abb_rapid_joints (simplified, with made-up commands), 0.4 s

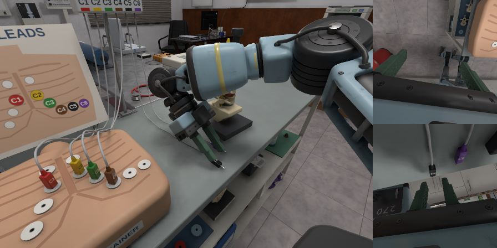R joints 152 31 -126 85 -49 115 -153, 462 -280 43, -65 -27 -71, 32 -95 6, 30. L joints 25 135 41 95 138 -105 33, 410 336 287, 0 0 -100, 0 -100 0, 110. Torso joints 267. Base. Head -32 33. Camera 231 -48 336, 70 -45 -55, -54 -84 0
T_ROB_R: MoveAbsJ [152.2,31.4,-125.8,85.0,-48.9,114.8,-153.5], v10, fine, tool0;
T_ROB_R: g_MoveTo 29.8;
T_ROB_L: MoveAbsJ [25.2,134.6,41.1,94.7,137.9,-105.4,32.6], v10, fine, tool0;
T_ROB_L: g_MoveTo 110.0;
Set_torso [266.5];
Set_base [0.0,0.0,0.0];
Set_head [-32.4,33.5];

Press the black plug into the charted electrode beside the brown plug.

T_ROB_R: MoveAbsJ [151.8,31.4,-125.5,85.0,-49.2,115.0,-153.2], v10, fine, tool0;
Set_base [-0.1,-0.1,0.0];
